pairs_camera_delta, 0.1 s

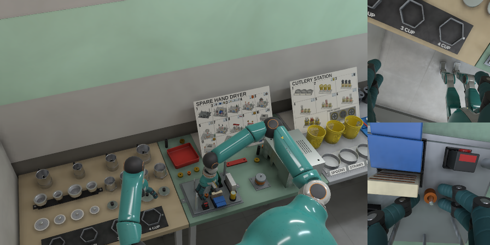R 109 334 1788, -3 74 68, -88 30 -37, 25, tips 0 -22 145, 12 21 146, -12 20 147. L -173 327 1511, 1 74 68, 78 -42 45, 126, tips 0 75 145, 12 -74 147, -12 -74 147. Base. Camera 2346, -1 -74 -68

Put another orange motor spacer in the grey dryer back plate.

R: position x=+0 y=-2 z=-2 grip=+1 thumb thumb_x=+0 thumb_y=+0 thumb_z=+0 index index_x=+0 index_y=+0 index_z=+0 middle middle_x=+0 middle_y=+0 middle_z=+0
